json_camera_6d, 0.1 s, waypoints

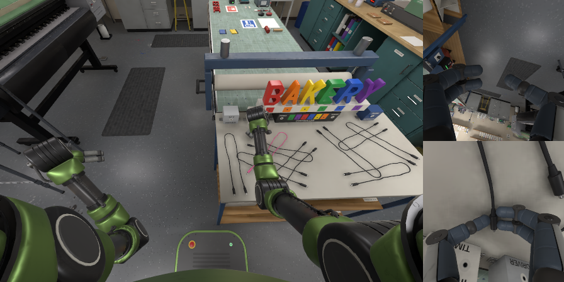R 246 -40 942, -6 51 86, -78 51 -36, 9, tips 0 -14 129, 12 12 131, -12 12 131. L -482 73 663, 11 10 99, -98 20 9, 31, tips 0 25 130, 12 -24 131, -12 -24 131. Base. Head 0 55. Camera 750, 0 -57 -82
{"right": {"position": [0.246, -0.040, 0.942], "rotation": [0.619, 0.691, -0.373, -0.783, 0.510, -0.355], "gripper": 0.009, "thumb": [0.000, -0.014, 0.129], "index": [0.012, 0.012, 0.131], "middle": [-0.012, 0.012, 0.131]}, "left": {"position": [-0.482, 0.073, 0.663], "rotation": [0.185, 0.975, -0.122, -0.976, 0.196, 0.090], "gripper": 0.031, "thumb": [0.000, 0.025, 0.130], "index": [0.012, -0.024, 0.131], "middle": [-0.012, -0.024, 0.131]}, "base": [0.000, 0.000, 0.000], "head": [-0.001, 0.960]}

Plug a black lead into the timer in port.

{"right": {"position": [0.247, -0.038, 0.943], "rotation": [0.618, 0.690, -0.376, -0.784, 0.505, -0.361], "gripper": 0.002, "thumb": [0.000, -0.013, 0.130], "index": [0.012, 0.007, 0.131], "middle": [-0.012, 0.009, 0.131]}, "left": {"position": [-0.482, 0.073, 0.664], "rotation": [0.191, 0.974, -0.122, -0.976, 0.202, 0.085], "gripper": 0.032, "thumb": [0.000, 0.025, 0.129], "index": [0.012, -0.024, 0.130], "middle": [-0.012, -0.024, 0.130]}, "base": [0.000, 0.000, 0.000], "head": [-0.001, 0.960]}
